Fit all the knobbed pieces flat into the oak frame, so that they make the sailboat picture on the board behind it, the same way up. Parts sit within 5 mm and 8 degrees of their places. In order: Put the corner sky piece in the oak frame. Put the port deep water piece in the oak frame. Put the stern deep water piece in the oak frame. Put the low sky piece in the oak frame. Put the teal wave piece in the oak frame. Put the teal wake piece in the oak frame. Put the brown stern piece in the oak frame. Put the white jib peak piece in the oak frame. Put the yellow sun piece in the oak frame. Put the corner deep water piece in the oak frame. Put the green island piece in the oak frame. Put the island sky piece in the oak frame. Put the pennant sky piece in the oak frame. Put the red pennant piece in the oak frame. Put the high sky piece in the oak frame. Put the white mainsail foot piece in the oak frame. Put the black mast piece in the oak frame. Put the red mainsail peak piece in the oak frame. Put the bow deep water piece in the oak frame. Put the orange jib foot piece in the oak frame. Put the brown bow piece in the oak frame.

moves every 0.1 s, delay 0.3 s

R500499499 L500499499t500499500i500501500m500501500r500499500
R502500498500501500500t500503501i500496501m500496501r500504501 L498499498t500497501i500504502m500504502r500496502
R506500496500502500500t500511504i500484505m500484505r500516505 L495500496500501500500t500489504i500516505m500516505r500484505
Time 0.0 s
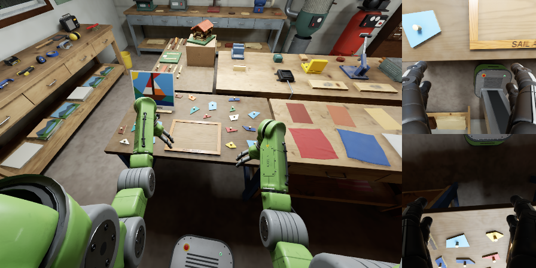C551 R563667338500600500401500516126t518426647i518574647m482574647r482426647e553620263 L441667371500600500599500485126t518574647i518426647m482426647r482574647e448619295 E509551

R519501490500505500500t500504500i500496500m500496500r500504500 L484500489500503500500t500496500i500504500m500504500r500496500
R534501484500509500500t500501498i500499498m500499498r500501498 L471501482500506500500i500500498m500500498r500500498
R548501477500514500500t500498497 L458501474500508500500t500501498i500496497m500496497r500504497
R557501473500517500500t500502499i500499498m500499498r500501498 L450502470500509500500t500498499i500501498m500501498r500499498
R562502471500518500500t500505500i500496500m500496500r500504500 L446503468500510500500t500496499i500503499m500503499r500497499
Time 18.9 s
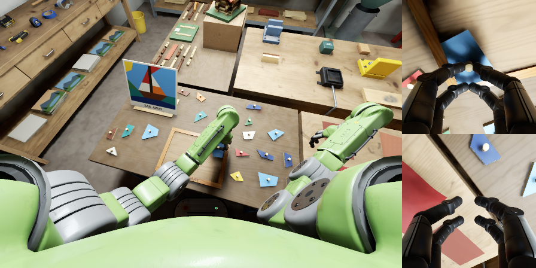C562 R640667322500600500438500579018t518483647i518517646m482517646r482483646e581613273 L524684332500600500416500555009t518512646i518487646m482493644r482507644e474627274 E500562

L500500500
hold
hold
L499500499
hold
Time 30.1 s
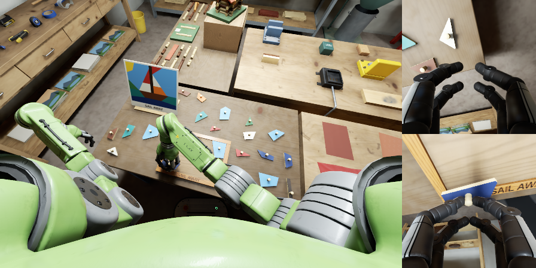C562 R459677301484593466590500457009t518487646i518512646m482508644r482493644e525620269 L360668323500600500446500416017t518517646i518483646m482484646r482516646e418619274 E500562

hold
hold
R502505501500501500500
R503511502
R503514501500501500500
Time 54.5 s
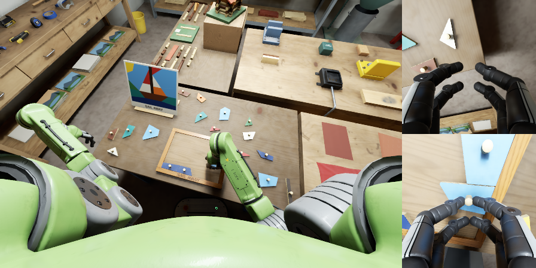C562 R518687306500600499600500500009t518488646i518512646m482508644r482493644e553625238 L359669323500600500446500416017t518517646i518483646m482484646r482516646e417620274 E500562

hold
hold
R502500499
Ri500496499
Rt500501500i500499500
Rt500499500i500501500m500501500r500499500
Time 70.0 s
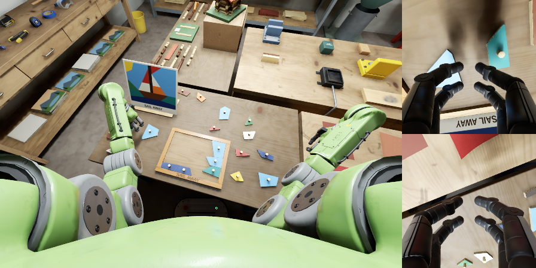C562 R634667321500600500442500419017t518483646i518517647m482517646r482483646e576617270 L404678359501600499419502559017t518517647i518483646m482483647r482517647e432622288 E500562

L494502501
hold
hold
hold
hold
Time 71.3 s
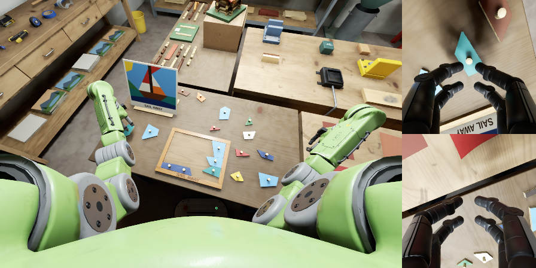C562 R634667321500600500442500419017t518483646i518517647m482517646r482483646e576617270 L396679361500600500430500572017t518517647i518483646m482483647r482517647e428620291 E500562

L498514498
L499517498
L500516499t500497500i500502500m500502500r500498500
L500512499t500497499i500504499m500505499r500495499
L500506499t500498500i500502500m500502500r500498500
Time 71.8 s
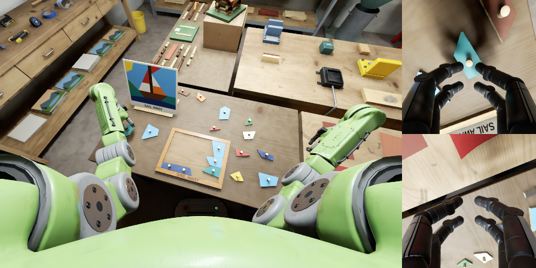C562 R634667321500600500442500419017t518483646i518517647m482517646r482483646e576617270 L395684361500600500430500572017t518517647i518483646m482483647r482517647e428621291 E500562

L500502499t500498499i500503499m500503499r500497499
Lt500500501i500500501m500499500r500501500
hold
Lt500501501i500499501m500501501r500499501
Lt500501500i500499500m500504501r500496501
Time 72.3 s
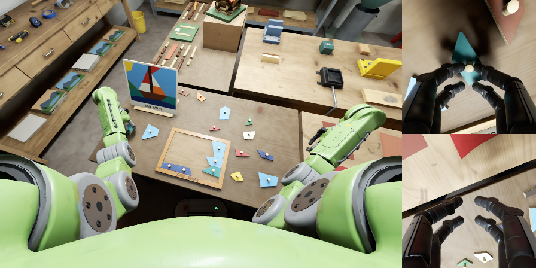C562 R634667321500600500442500419017t518483646i518517647m482517646r482483646e576617270 L395688361500600500430500572013t518514647i518486647m482486646r482514646e428622291 E500562

hold
Lm500506500r500494500
Lm500506500r500494500
Lt500499499i500501499m500504499r500496499
Lt500495498i500507498m500505497r500495497
Lt500497500i500502500m500503499r500497499
Lt500501500i500499500m500501500r500499500
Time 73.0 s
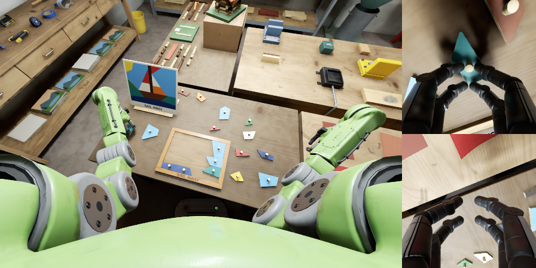C562 R634667321500600500442500419017t518483646i518517647m482517646r482483646e576617270 L395688361500600500430500572014t518515647i518485647m482493647r482507647e428622291 E500562

Lt500498499i500504498m500505498r500495498
Lt500496498i500507497m500508496r500492496
Lm500509496r500491496
Lt500496499m500508497r500492497
hold
hold
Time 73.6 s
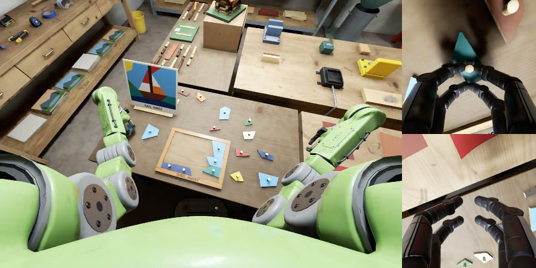C562 R634667321500600500442500419017t518483646i518517647m482517646r482483646e576617270 L395688361500600500430500572009t518513646i518488646m482494646r482506646e428622291 E500562

L500493499
L500486498
L503476497500498500500
L508471494500494500500
L520476487500485500500
L533486478500476499500
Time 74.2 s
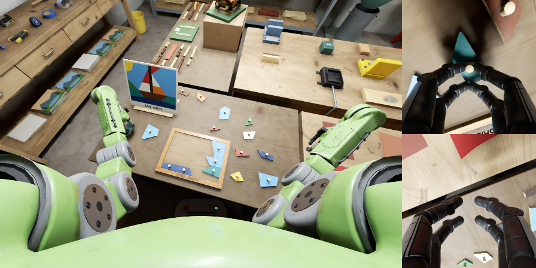C562 R634667321500600500442500419017t518483646i518517647m482517646r482483646e576617270 L395684361500600500430500572009t518513646i518488646m482494646r482506646e428621291 E500562

L544495471499468499500
L550499468499463499500
L553500466499460499500e525508463
L553500465499460499500e523508462
Re500500501 L552501464499460499500e520502461
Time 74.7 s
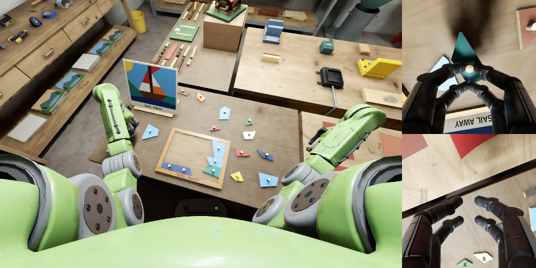C562 R634667321500600500442500419017t518483646i518517647m482517646r482483646e576617270 L411675352499600501408499540009t518513646i518488646m482494646r482506646e439624277 E500562

L552502464499461499500
L553501462499463498500
L551501460499465498500
L544503460500468499500
L536505463499473499500
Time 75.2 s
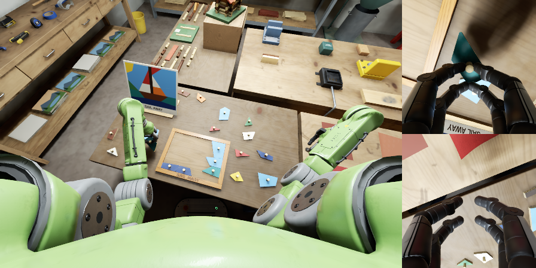C562 R633669321500600500442500419017t518483646i518517647m482517646r482483646e576618270 L438677334499600500404499471009t518513646i518488646m482494646r482506646e448627256 E500562

L524506474499481498500
L513505486499490498500
L504503495500496499500
hold
hold
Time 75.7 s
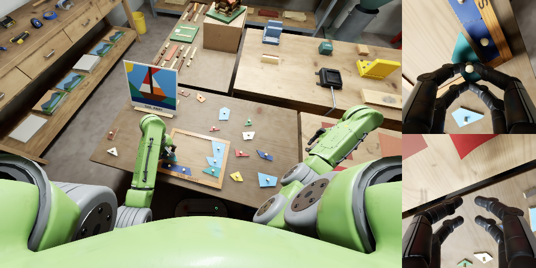C562 R633668321500600500442500419017t518483646i518517647m482517646r482483646e576618271 L456679318500600500427500431009t518513646i518488646m482494646r482506646e449625242 E500562

L499500498
Lt500495498i500505499
hold
hold
L499500499
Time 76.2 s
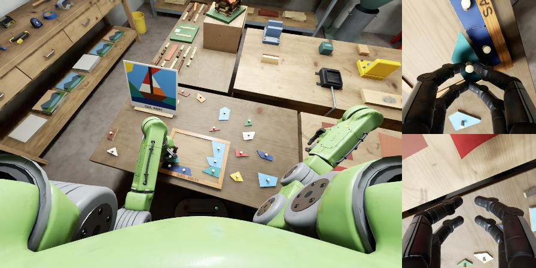C562 R633668321500600500442500419017t518483646i518517647m482517646r482483646e576618271 L457679317500600500429500430009t518513646i518488646m482494646r482506646e449625241 E500562

hold
hold
hold
L499505498500499500500
L499512498
L499515499
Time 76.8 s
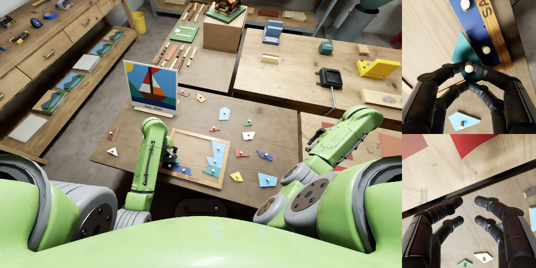C562 R633668321500600500442500419017t518483646i518517647m482517646r482483646e576618271 L457679317500600500429500430009t518512646i518487646m482494646r482506646e449625241 E500562

L499515499
L499511499i500507498
L499507498
L498503497
L497502497
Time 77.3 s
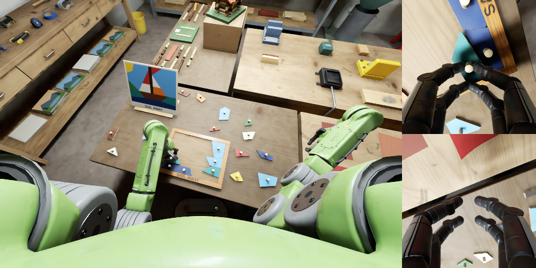C562 R633668321500600500442500419017t518483646i518517647m482517646r482483646e576618271 L457686317500600500429500429009t518512646i518487646m482494646r482506646e449627240 E500562

hold
L499501498
Lt500498499i500504498m500506498r500494498
hold
hold
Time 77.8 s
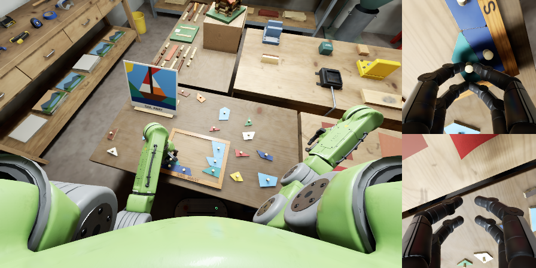C562 R633668321500600500442500419017t518483646i518517647m482517646r482483646e576618271 L457687316500600500429500429008t518512646i518488647m482494646r482506646e448627239 E500562

Lt500499500i500502500m500503499r500497499
Lt500499500i500500501m500500499r500500499
Lt500501500i500499500m500499500r500501500
Lt500502500i500499500m500498500r500502500
Lt500503500i500498500m500498500r500502500
Lt500503500i500497500m500497500r500503500
Lt500503500i500497500m500495500r500505500
Lt500501501i500499500m500492500r500508500
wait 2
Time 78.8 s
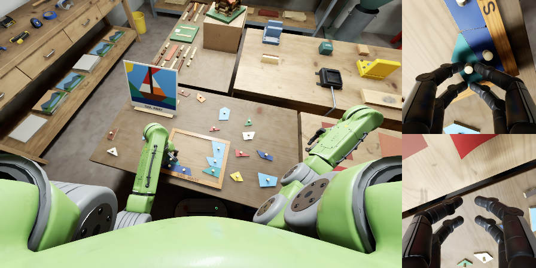C562 R633668321500600500442500419017t518483646i518517647m482517646r482483646e576618271 L457688316500600500429500429017t518516646i518483647m482490647r482510647e448627239 E500562

hold
Lt500501500
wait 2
L499495499
L498490499
L495483501
L489479504500501500500
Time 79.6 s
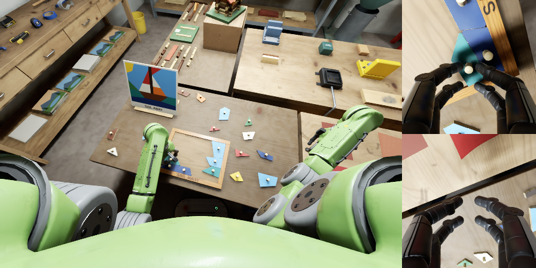C562 R633668321500600500442500419017t518483646i518517647m482517646r482483646e576618271 L457687316500600500429500429018t518517647i518483647m482483647r482517647e448627239 E500562

L475483510500502500500
L460491517499503500500
L447496523499504500500
L440498527500505500500e494506535
Re500502500 L436500529501505501500e488507539
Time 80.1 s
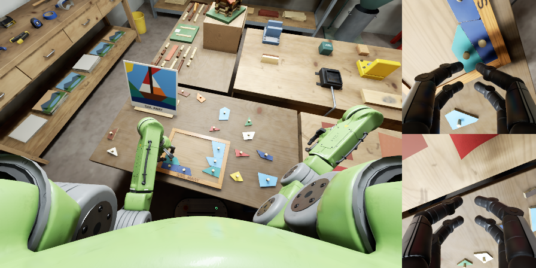C562 R633668321500600500442500419017t518483646i518517647m482517646r482483646e576618271 L449679319500600500428500431018t518517647i518483647m482483647r482517647e449625244 E500562

L435500528501505501500
L435498528501505501500
L435499528500505501500
L435499528500505502500
L436499529501505502500
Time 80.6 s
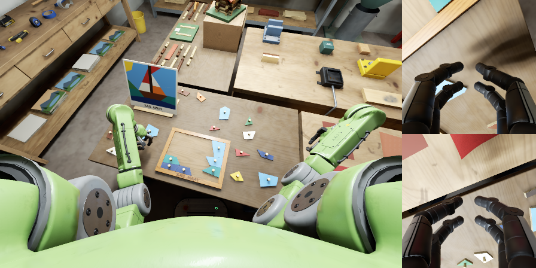C562 R634666321500600500442500419017t518483646i518517647m482517646r482483646e576617270 L418677333501600500422501437018t518517647i518483647m482483647r482517647e442625264 E500562

L436499529501505501500
L437499528501505501500
L443501525502505502500
L452503521502504502500
L468503514501503502500
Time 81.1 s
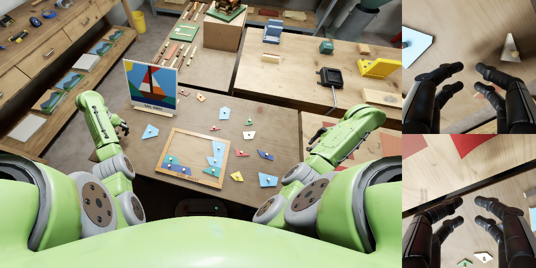C562 R634667321500600500442500419017t518483646i518517647m482517646r482483646e576617270 L385677348502600499417501445018t518517647i518483647m482483647r482517647e423617286 E500562

L483502507
L495502502
hold
hold
hold
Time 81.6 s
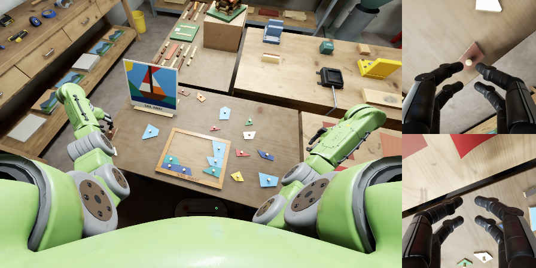C562 R634666320500600500442500419017t518483646i518517647m482517646r482483646e577617270 L367679356501600499414500449018t518517647i518483647m482483647r482517647e413610295 E500562

hold
hold
L500500500
L501500500
L501499500
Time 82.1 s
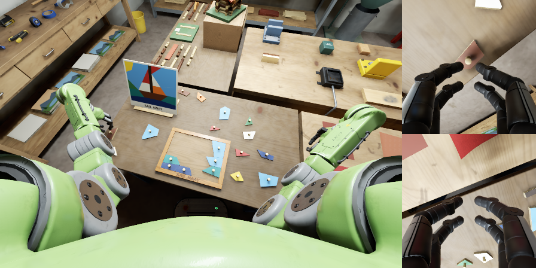C562 R634667321500600500442500419017t518483646i518517647m482517646r482483646e577617270 L367679357500600500414500449018t518517647i518483647m482483647r482517647e413611295 E500562

hold
hold
hold
L501507498
L501514498
L500518499
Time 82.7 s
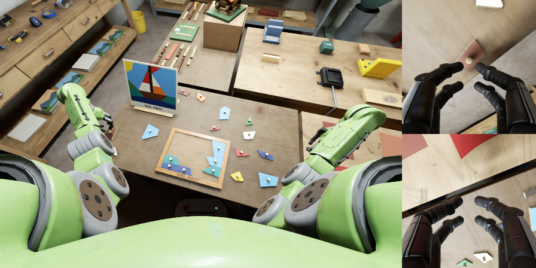C562 R634667321500600500442500419017t518483646i518517647m482517646r482483646e577617270 L367679357500600500414500449018t518517647i518483647m482483647r482517647e413610295 E500562

L499515500t500497500i500502500m500503500r500497500
L500511499t500496499i500506498m500506498r500494498
L501506499t500498500i500502500m500502500r500498500
hold
hold
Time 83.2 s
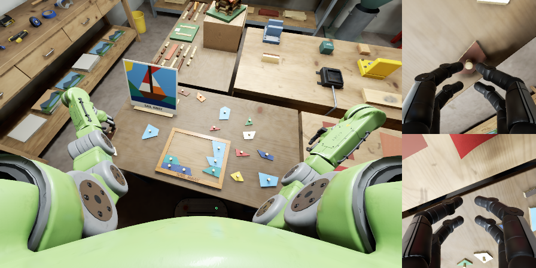C562 R634667321500600500442500419017t518483646i518517647m482517646r482483646e577617270 L367687357500600500414500449015t518516647i518484647m482484647r482516647e413612296 E500562

hold
Lt500497500i500503500m500503500r500497500
Lt500494500i500506500m500505500r500495500
Lm500505500r500495500
Lt500500499i500501499m500506500r500494500
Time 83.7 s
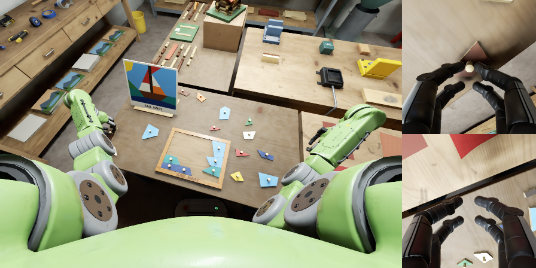C562 R634667321500600500442500419017t518483646i518517647m482517646r482483646e577617270 L367688357500600500414500449012t518514647i518486647m482486647r482514647e413612296 E500562

L500500498m500506500r500494500
Lt500495498i500506498m500502499r500498499
Lt500491498i500510497m500505497r500495497
Lt500491498i500511497m500506496r500494496
Li500511496
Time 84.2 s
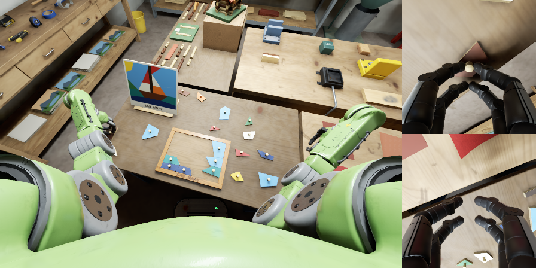C562 R634667321500600500442500419017t518483646i518517647m482517646r482483646e577617270 L367688357500600500414500449009t518512647i518487647m482493647r482507647e413612295 E500562

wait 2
L500493499
L501486499
L504475498500499500500
L510470495500497499500
L523475490500492500500
L538486484500486500500
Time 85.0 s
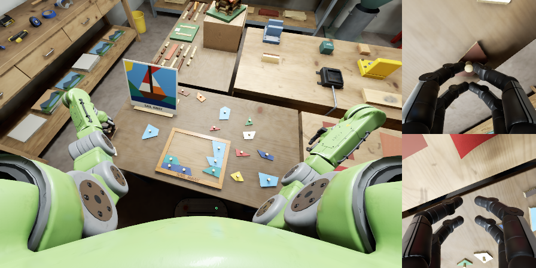C562 R634666321500600500442500419017t518483646i518517647m482517646r482483646e577617270 L368684357500600500414499449008t518511647i518487648m482494645r482506645e414612294 E500562

L552495481500481499500e533519474
L559498480499478499500e535519472
L563500481499477499500
L565501483499477499500
L565502485499478499500
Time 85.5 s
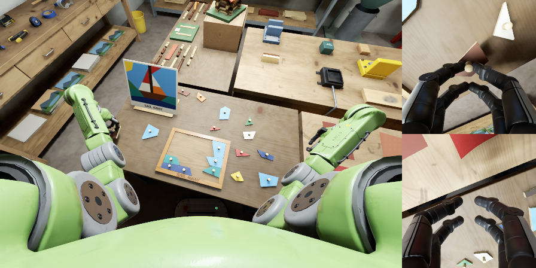C562 R634667321500600500442500419017t518483646i518517647m482517646r482483646e576617270 L385676350499600501427500431008t518511647i518487648m482494645r482506645e428619283 E500562

L565501486499479499500
L566500487500479498500
L566500489500479498500
L566501487500478499500
L565501485499477499500
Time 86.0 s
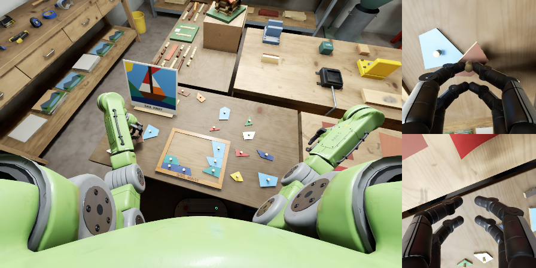C562 R634668321500600500442500419017t518483646i518517647m482517646r482483646e576617270 L418676343499600500459500409008t518511647i518487648m482494645r482506645e443622268 E500562

L564500478499476498500
L562500471500475498500
L555501459500473499500e503497465
L546501450500473499500
L535502448500475498500
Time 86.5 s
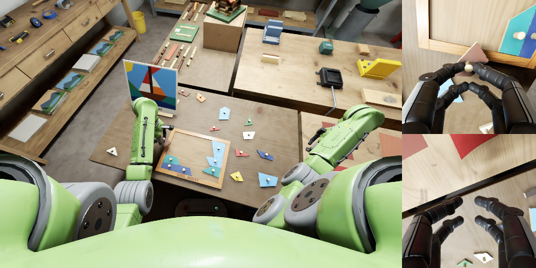C562 R633668321500600500442500419017t518483646i518517647m482517646r482483646e576617270 L452676334499600500499500400008t518511647i518487648m482494645r482506645e450620256 E500562

L526504452499479498500e489496465
L515506466499486499500e491500478
L507506481499492499500e494503488
L502504493e498502496
Le500501499
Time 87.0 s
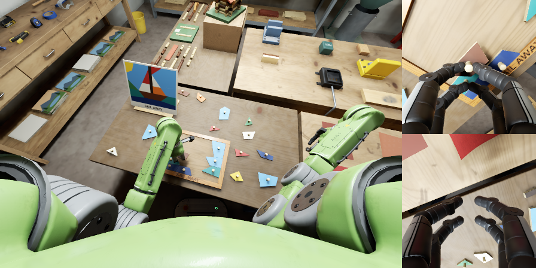C562 R633667321500600500442500419017t518483646i518517647m482517646r482483646e576617271 L472677312500600500540501408008t518511647i518487648m482494645r482506645e446618238 E500562

L500500499
hold
L499500499
L499506499
L499512499500499500500
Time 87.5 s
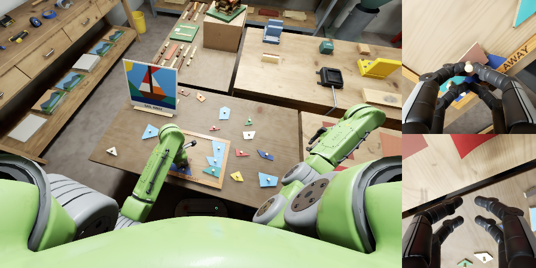C562 R633667321500600500442500419017t518483646i518517647m482517646r482483646e576617271 L474678308500600500544500410008t518511647i518487648m482494645r482506645e445618237 E500562

L499515499
L499514499
L499511499
L499507498
L498504498
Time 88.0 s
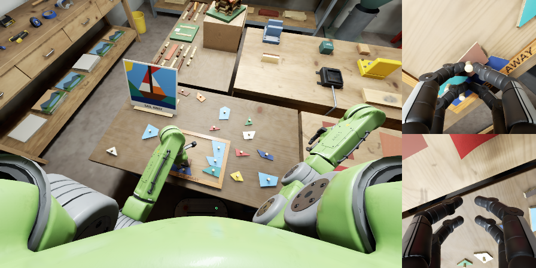C562 R633667321500600500442500419017t518483646i518517647m482517646r482483646e576617271 L474683309500600499545499411008t518511647i518487648m482494645r482506645e446620237 E500562

L498502498
L498501498
hold
hold
hold
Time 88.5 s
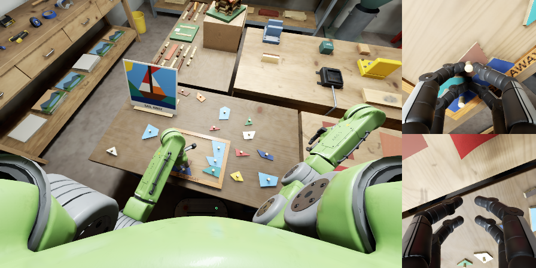C562 R633667321500600500442500419017t518483646i518517647m482517646r482483646e576617271 L473686308500600500545500411008t518511647i518487648m482494645r482506645e445620237 E500562

L498500499
L497500499t500495498i500508497m500504499r500496499
L497500499t500498499i500503499m500501499r500499499
Lt500501500i500499500m500499500r500501500
Lt500501500i500499500m500499500r500501500
Lt500502500i500498500m500498500r500502500
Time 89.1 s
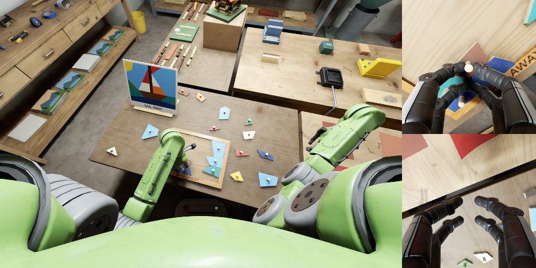C562 R633667321500600500442500419017t518483646i518517647m482517646r482483646e576617271 L473686308500600500545500411008t518512647i518487648m482493646r482507646e445620236 E500562

Lt500502500i500498500m500497500r500503500
Lt500505499i500495499m500493500r500507500
Li500497499m500493500r500507500
Lt500502500m500494501r500506501
Li500501500
L499500499t500499500i500501500
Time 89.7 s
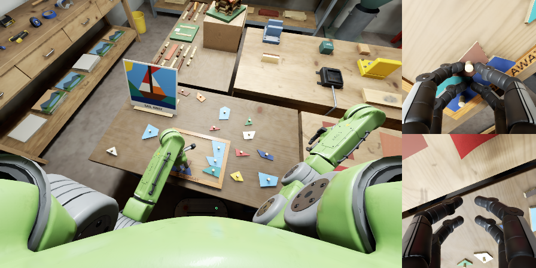C562 R633667321500600500442500419017t518483646i518517647m482517646r482483646e576617271 L473686308500600500545500411019t518517647i518482647m482487646r482513646e445620236 E500562

Lm500499500
Lr500501500
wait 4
L498499499
hold
hold
hold
L499495499
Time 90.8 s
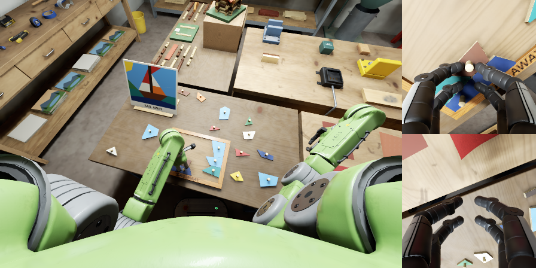C562 R633667321500600500442500419017t518483646i518517647m482517646r482483646e576617271 L472686308500600500545500411018t518517647i518483647m482483646r482517647e445620236 E500562

L499490499
L498483503500502500500
L495478509500507500500
L487482524500519500500
L478490540500530500500
L467497550500538500500
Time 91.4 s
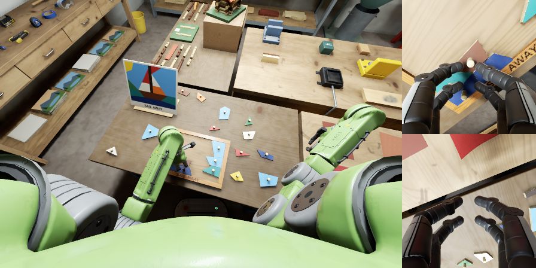C562 R633667321500600500442500419017t518483646i518517647m482517646r482483646e576617271 L471680310500600500541500409018t518517647i518483647m482483646r482517647e446618237 E500562

L457499553500543500500
L447499546500545500500
L440499534501544501500
L436499517502543501500
L434499503502542501500
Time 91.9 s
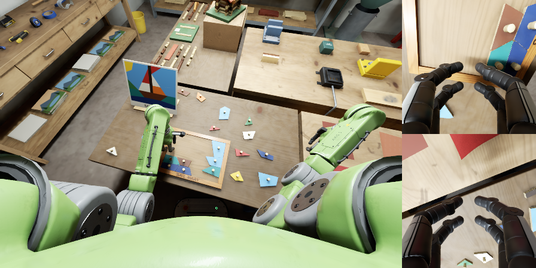C562 R633667321500600500442500419017t518483646i518517647m482517646r482483646e576617270 L453677334501600499475499403018t518517647i518483647m482483646r482517647e449622258 E500562

L433499495501541501500
L434500492500539501500
L434501492500537501500
L434501493501535501500
L435500494501535501500
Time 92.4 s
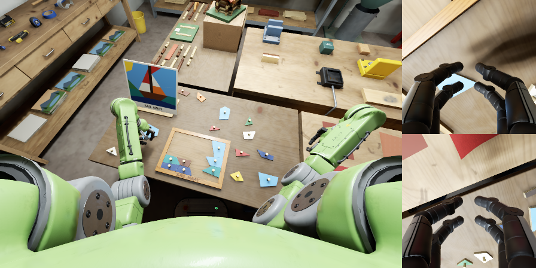C562 R634667321500600500442500419017t518483646i518517647m482517646r482483646e576617271 L420677337501600500416500446018t518517647i518483647m482483646r482517647e443625265 E500562

L437500492500536501500
L444502488500535501500
L454504485500532501500
L471505488501522502500
L485504492501512502500
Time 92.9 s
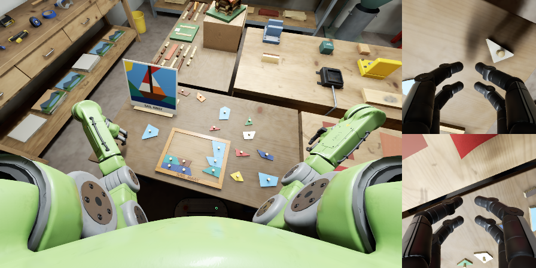C562 R634667321500600500442500419017t518483646i518517647m482517646r482483646e577617270 L387677333501600500400501507018t518517647i518483647m482483646r482517647e431626271 E500562

L495502496500505501500
hold
hold
hold
hold
